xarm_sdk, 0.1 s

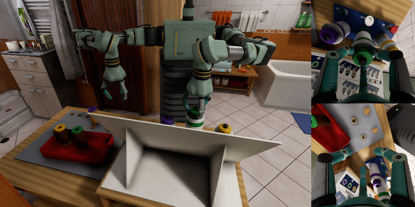R 397 -368 247, 0 1 -100, -26 96 1, 61, tips 0 -39 147, 34 19 146, -33 19 146. L 532 -33 247, 0 0 -100, -51 86 0, 38, tips 0 25 144, 22 -13 145, -26 -14 145. Base. Camera 1042 -192 626, -83 0 -55, 1 100 -2
right.set_servo_cartesian([397.2, -368.5, 247.2, 179.7, 0.1, -164.7])
right.set_gripper_position(366)
right.move_thumb(0.0, -38.8, 146.6)
right.move_index(33.8, 19.4, 146.3)
right.move_middle(-32.9, 19.1, 146.1)
left.set_servo_cartesian([531.5, -32.8, 247.2, -179.9, -0.2, -149.1])
left.set_gripper_position(225)
left.move_thumb(0.0, 25.0, 144.2)
left.move_index(22.2, -13.0, 144.6)
left.move_middle(-26.3, -14.0, 144.8)
base.move(0.0, 0.0, 0.0)

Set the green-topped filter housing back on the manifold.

right.set_servo_cartesian([382.8, -400.1, 248.6, 179.8, -0.1, -164.8])
right.set_gripper_position(367)
right.move_thumb(0.0, -39.3, 146.5)
right.move_index(34.0, 19.5, 146.3)
right.move_middle(-32.6, 18.7, 146.2)
left.set_servo_cartesian([530.9, -33.2, 204.9, -180.0, -0.2, -149.1])
left.set_gripper_position(137)
left.move_thumb(-2.0, 3.0, 133.2)
left.move_index(-14.7, 0.3, 119.6)
left.move_middle(17.8, 6.0, 111.8)
base.move(0.0, -0.1, 0.0)
